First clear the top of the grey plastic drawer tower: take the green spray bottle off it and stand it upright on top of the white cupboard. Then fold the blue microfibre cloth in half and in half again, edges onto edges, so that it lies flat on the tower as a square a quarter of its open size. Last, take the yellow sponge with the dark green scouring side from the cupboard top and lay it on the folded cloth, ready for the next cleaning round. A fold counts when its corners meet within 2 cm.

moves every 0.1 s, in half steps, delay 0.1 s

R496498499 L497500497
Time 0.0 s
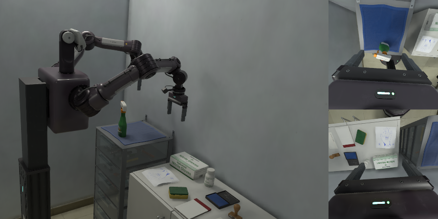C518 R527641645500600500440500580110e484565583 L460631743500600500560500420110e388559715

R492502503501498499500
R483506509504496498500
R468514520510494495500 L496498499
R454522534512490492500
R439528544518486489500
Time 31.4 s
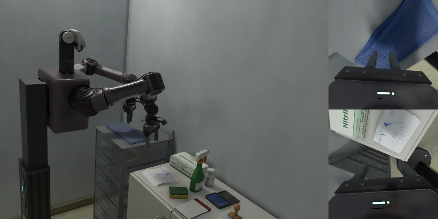C518 R499692662511599505457509410088e494586596 L456695750500600500481500402034e385602739

R523498397494478486500e517524413 L527500446500464500500e535500485
R529502402494478486500e514530410 L527500446500464500500e533498481
R538512407494478486500e506534416 L527500446500464500500e533504484
R548520414494478486500e500540419 L527502446499464499500e535510485
R557528422494480486500e497548422 L526502448499462499500e536502481
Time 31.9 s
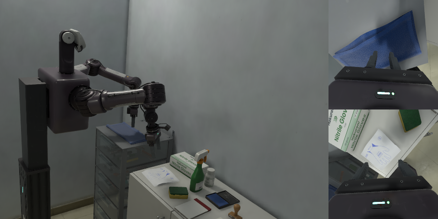C518 R508693635524597503479508403088e497591570 L464695735500600500516500401034e392602735

R561534429495482488500e492554428 L524500449500462500500e537500480
R566536430495482488500e487552431 L526500448500464500500e534504480
R567538431495480488500e483548436 L524502449500464500500
R567538431495480488500e479534443 L522500455500468500500
R566536433495480488500e476530449 L518500462499472499500e527504482
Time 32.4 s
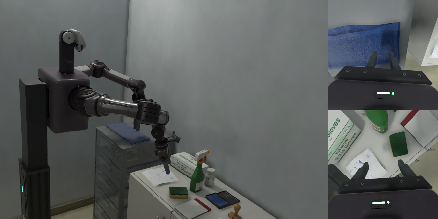C518 R526704615534594503498504400088e493605548 L471696721500600500549500413034e400603731

R558530442495482488500e478530456 L511500473499480499500e525498482
R548526449495486490500 L506500484500488500500e519494485
R534518466498490493500 L500502494
R519510479500492494500
R507504490
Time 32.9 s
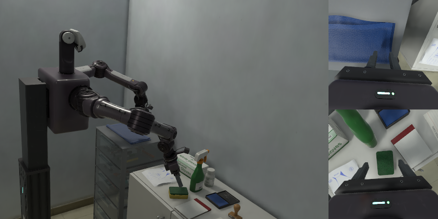C518 R540711601541591505511500401088e486611536 L474696715500600500560500420034e405603727

hold
hold
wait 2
R497496503
R495496506 L496498502
R495496506 L494498503
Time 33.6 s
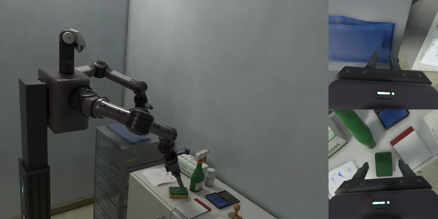C518 R540712600542591505512500401088e486611535 L474696715500600500560500420034e404603727

hold
hold
hold
L497508497500498500500
L499520499500496500500
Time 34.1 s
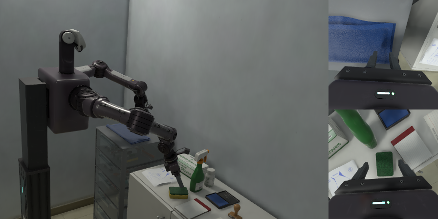C518 R540712601542591505512500401088e486611536 L474696716500600500560500420034e404602728

L500532500500496500500
L501540499499494499500
L501540499
L500536500501496499500
L499526499
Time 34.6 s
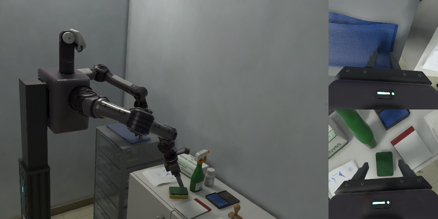C518 R540712601542591505512500401088e486611536 L475706715500600499564499423034e406608727

L497514500
hold
L496500499
hold
R499498501
L497500500
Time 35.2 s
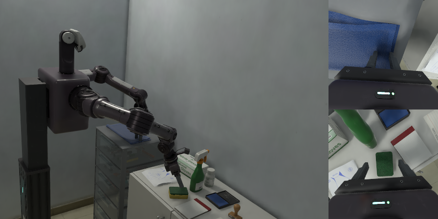C518 R540712601542591505512500401088e486611536 L475709715501600500564499424034e407610726

hold
L497502500
hold
hold
L497502500
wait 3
L497500500500500500494
hold
L497502500
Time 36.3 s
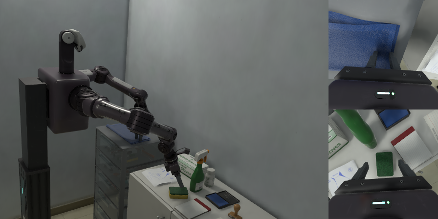C518 R540712601542591505512500401088e486611536 L475710715500600500564500423034e407611726

hold
hold
L496502499500500500494
hold
L496502502500500500494
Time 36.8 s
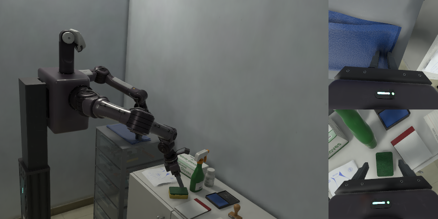C518 R540712601542591505512500401088e486611536 L475710715500600500564500424022e407611726

hold
L496502499499500499494
hold
L496502502500500500496
hold
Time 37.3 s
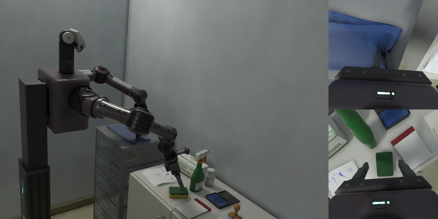C518 R540712601542591505512500401088e486611536 L475710715501600500564499423010e407611726

L497502500500500500497
hold
L496504499
hold
L497504500500500500497
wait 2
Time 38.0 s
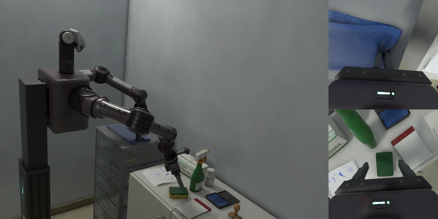C518 R540712601542591505512500401088e486611536 L475710715501600500564499424008e407611726

L497492500
L496480499
L496460502
L496440502
L497422500
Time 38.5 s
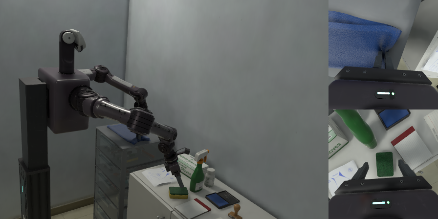C518 R540712601542591505512500401088e486611536 L475705715500600500564500423008e406609727

L496414499e496444496
L496410499e499432489
L499412499e499430483
L497422500e499444483
L497434500e499454483
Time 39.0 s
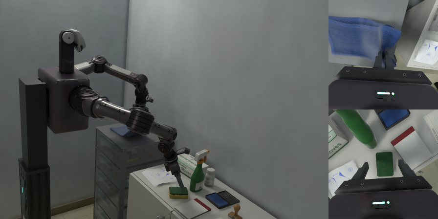C518 R540712601542591505512500401088e486611536 L475682715501600500564499424008e403593726

L497452500e501464484
L496468502e504476487
Le505490491
L497496500
hold
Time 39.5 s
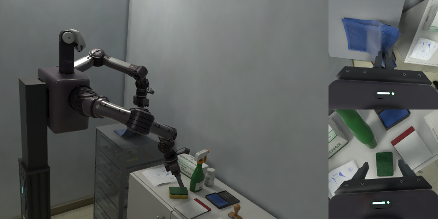C518 R540712601542591505512500401088e486611536 L475671715501600500564499424008e402584724

hold
hold
hold
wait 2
L492502506499500499500
L485508511497500497500
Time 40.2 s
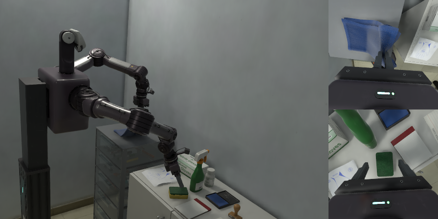C518 R540712601542591505512500401088e486611536 L475671715501600500564499423008e402584723

L477514520496502496500
L470520527493502496500
L465526536491502495500
L462530539490504491500
L464532537488504489500
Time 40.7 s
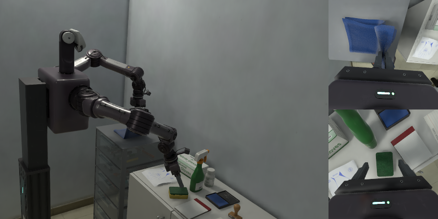C518 R540712601542591505512500401088e486611536 L470676721504600494563493423008e394587730

L466532534485502487500
L469534531481500485500
L472534531478500483500e445532525
L475534528476500481500
L475534528478500480500
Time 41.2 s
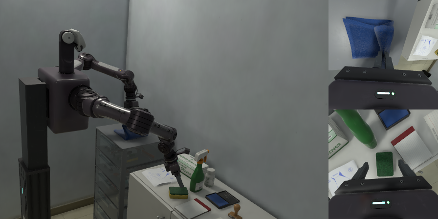C518 R540712601542591505512500401088e486611536 L461686731516596478560473425008e378595740

L474532525479500481500
L477530522478500483500
L480528522479500484500
L481526521482500484500
L483524519482500484500
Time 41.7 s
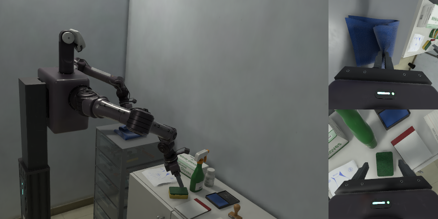C518 R540712601542591505512500401088e486611536 L456695738531586459553448433007e366605744

L481522518482500484500
L482520516484500485500
L487518515487500488500
L491512510490500493500
L493506505493500496523
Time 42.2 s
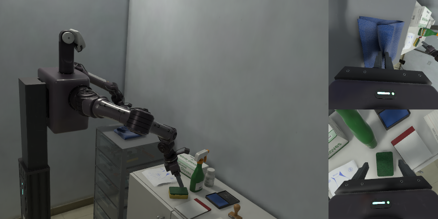C518 R540712601542591505512500401088e486611536 L452701743542573446545432442007e361613744

hold
hold
hold
hold
hold
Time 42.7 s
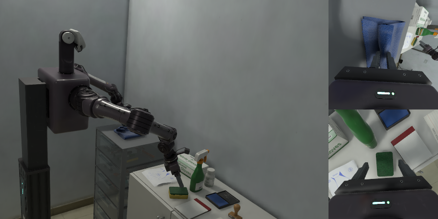C518 R540712601542591505512500401088e486611536 L451702744543571444544429445026e361614744

L497498500
L494498503501500501500
L490498508504500501500
L484496515506500503500
L477496522506500505500
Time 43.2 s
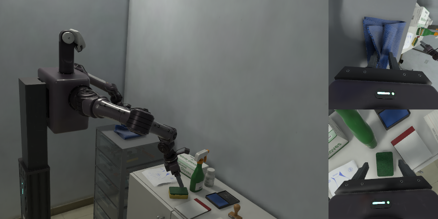C518 R540712601542591505512500401088e486611536 L450702745543572445544430444030e361614744

L473496530507500507500
L471496533509500508500e509480502
L471492535512500508500
L473488533512500508500
L474480525512500511500
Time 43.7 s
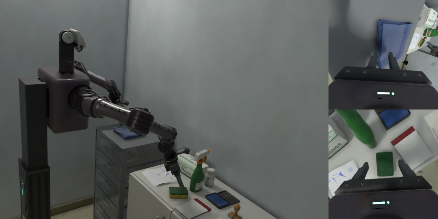C518 R540712601542591505512500401088e486611536 L444701754538578451548438438030e360609744

L481468518515500513500e504482498
L489454509519500515500e503474497
L496444502519500515500
L499442499518500516500
L498450496516500515500
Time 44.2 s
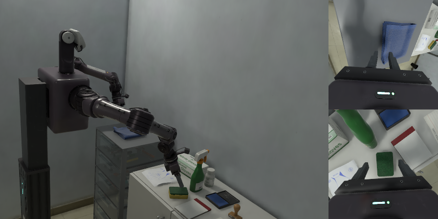C518 R540711601542591505512500401088e486611536 L440691759529589464555454430030e359602744

L500464497512500511500
L499476499506500505500
L497488500503500503500
hold
hold
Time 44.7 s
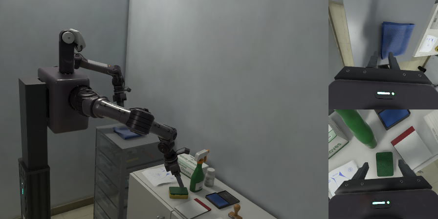C518 R540712601542591505512500401088e486611536 L440682758521594473558466426030e360596743

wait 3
L498498496
hold
L499500499
L499500499
hold
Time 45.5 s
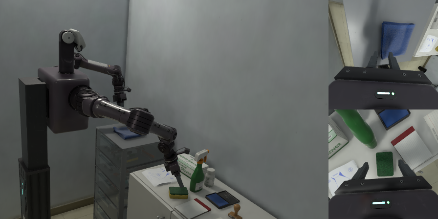C518 R540712601542591505512500401088e486611536 L440682758521594473558466426030e360596743

hold
R499506499 L490496505501500501540
R497514497 L481494512506500505540
R498524496 L467490524512502508540
R500534494 L455486532516502512540e500476494
R500540497e509518517 L444482541521502516540
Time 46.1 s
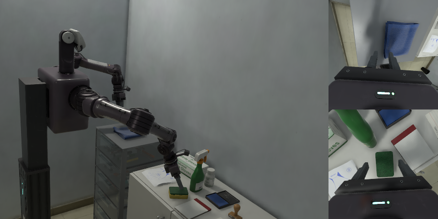C518 R540715601542591505512500401088e487612537 L437681761517596477559471424038e359595743

R499544499 L439480547522502517537
R497540497 L440482543521502516500
R499530499 L448484537518502516500
R499520499 L463488526513500512500
R499512499 L477492517507500507500
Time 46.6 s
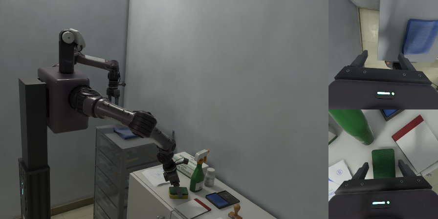C518 R540726600542591505512500401088e489616541 L422677773503600496560495420090e356589741

L488494508
L494496500501500501500
hold
R499500499500500500464
R499500499
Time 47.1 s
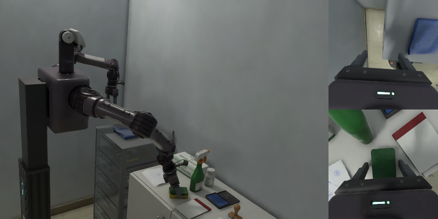C518 R540728600542591505512500401088e489616541 L419676776499600500560500420090e356588741

hold
L499500499
hold
hold
hold
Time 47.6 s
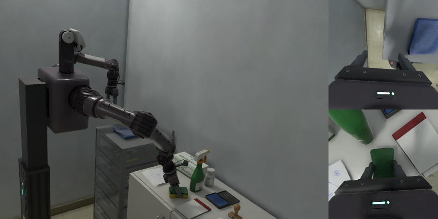C518 R540728600542591505512500401054e489616541 L419676776499600499560500420090e356589741

hold
hold
hold
R500500497
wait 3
R499490499
R499478499
R497462500
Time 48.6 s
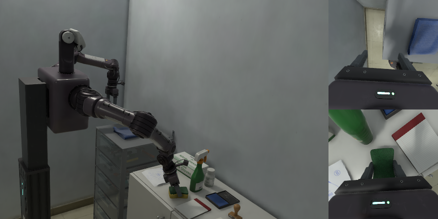C518 R540727600542591505512500401053e489616541 L419676776499600499560500420090e356589741

R494448503
R487438515500496500500
R476436527500492500500
R461442546500486500500
R449450559500482500500
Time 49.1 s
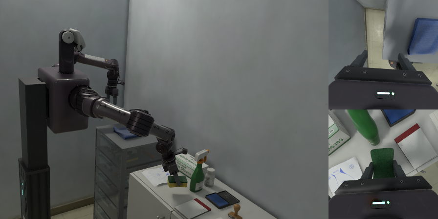C518 R537712605542591507517500401053e486613536 L419676776499600500560500420090e356589741

R441454568500480500500e519482530
R436456574500478500500e525482538
R436456577500478500500 L499498499
R434458576499478501500
R434456576500478500500
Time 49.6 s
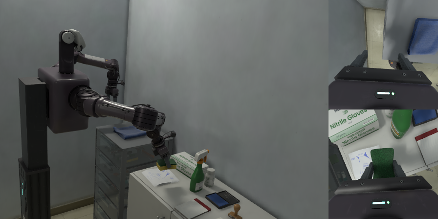C518 R520699625540591515536500407053e491609543 L419676776499600499560500420090e356589741

R434456576500478500500
R434458576500478500500e524476572
R436462577500478500500e521474581
R439470580500480500500e517482583
R442476582501480501500e512486589
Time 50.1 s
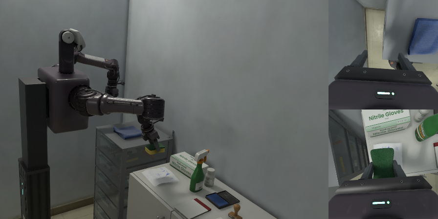C518 R503688647536591523555499417053e497604561 L419676776499600499560500420090e356588741

R445488585500480500500e506488597
R448496590500482500500
R448500593501482501500
R451502593501482501500
R452502592500482500500
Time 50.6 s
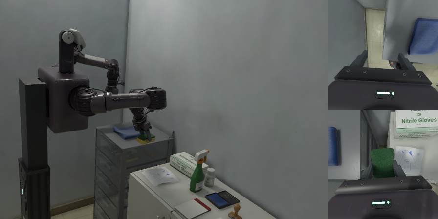C518 R489686673531591529569500428053e499601587 L419676776499600499560500420090e356589741

R449502592500482500500
R449502592501482501500e470504586
R452502592503482500500e465502584
R452502592501482499500
R451502590500482500500
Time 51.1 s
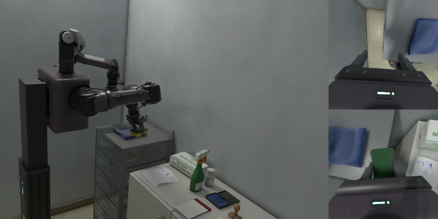C518 R476688700525591533580499441053e492602611 L419676776499600499560500420090e356589741

R451502593501482501500
R452502592503482500500
R456506582503484500500
R461514570500488500500
R470522557500492500500
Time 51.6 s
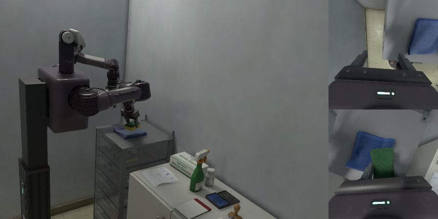C518 R463690725519591537589500454053e478605631 L419676776499600499560500420090e356589741

R477528544503494500500
R485536532
R489538525
R490536520
R491530516
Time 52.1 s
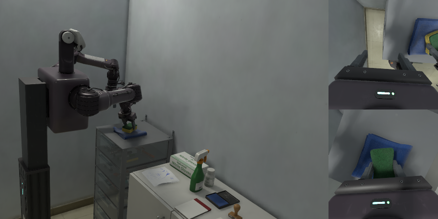C518 R458699737518591538591500458053e467612641 L419676776499600499560500420090e356589741

R493520510
R493512505
R497506500
R500502497500500500500
hold
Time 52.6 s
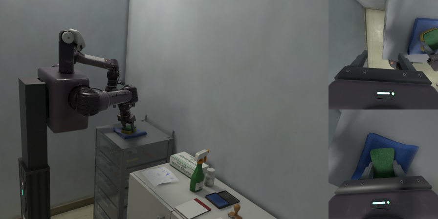C518 R457704739518591538590500457053e462616644 L419676776500600499560500420090e356589741

hold
R498500496500500500523
hold
hold
hold
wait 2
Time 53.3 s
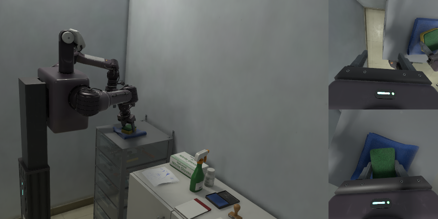C518 R457704739518591538590500457069e462616644 L419676776499600499560500420090e356589741

hold
hold
R500494494
R498486493
R497476492
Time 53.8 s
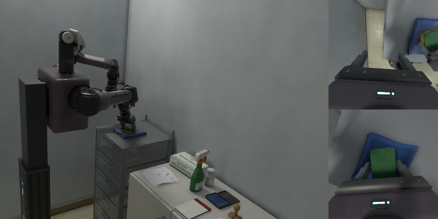C518 R457703739518591538590500457076e462616644 L419676776499600499560500420090e356589741

R495464488
R496454480
R497446470
R501444457500500500516
R504444445
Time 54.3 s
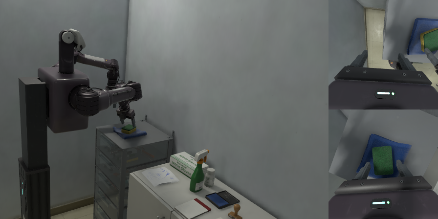C518 R456692735518591538591500458076e467610641 L419676776500600499560500420090e356589741

R508446429e546460461
R511448416
R513452414
R512458422
R510468439
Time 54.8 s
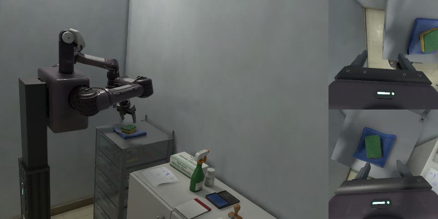C518 R458678715518590539591500458076e481600627 L419676776499600499560500420090e356588741

R505478459
R503488476
hold
hold
hold
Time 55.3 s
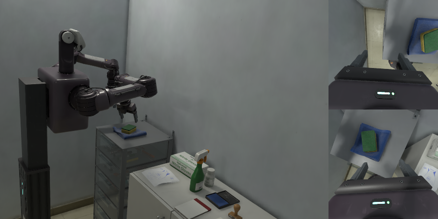C518 R460674707518591538591500458092e486597620 L419676776499600499560500420090e356589741

hold
R498498496
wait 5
R501498496
hold
R500498494
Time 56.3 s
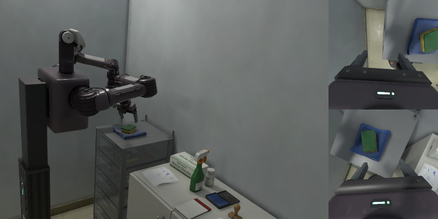C518 R460674707518591538591500458092e486597620 L419676776499600499560500420090e356589741

hold
hold
hold
hold
hold
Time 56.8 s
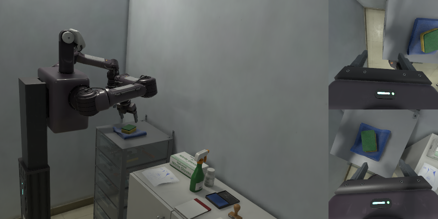C518 R460674707518591538591500458092e486597620 L419676776499600499560500420090e356589741

hold
hold
hold
